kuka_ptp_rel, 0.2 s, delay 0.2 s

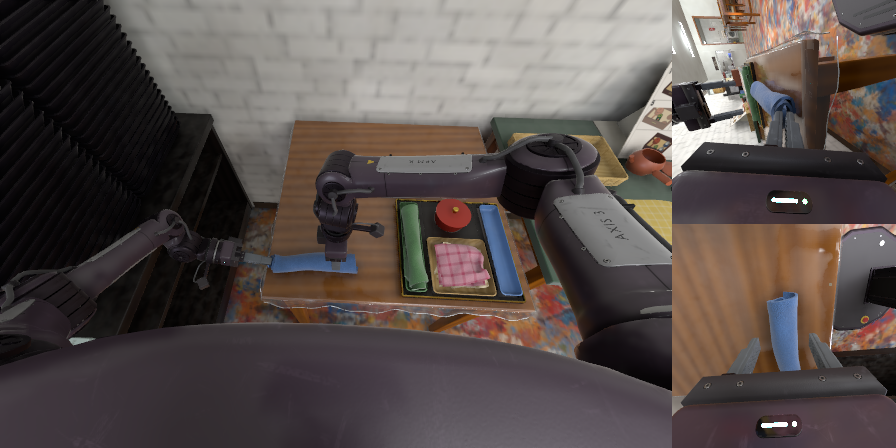R joints 76 10 -104 88 -73 -14 78, 402 17 793, 0 0 -100, -100 0 0, 70. L joints 25 45 -50 53 -72 43 60, 393 214 727, 0 -93 -38, 17 37 -91, 4. Torso joints 738. Base. Head 3 60. Camera 122 6 1432, 50 2 -87, 5 -100 0

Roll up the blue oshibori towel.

R: PTP_REL {A1 -2.36, A2 -1.05, A3 -1.58, A4 -3.72, A5 2.83, A6 -0.88, A7 -2.64}
L: GRIP(4.2)
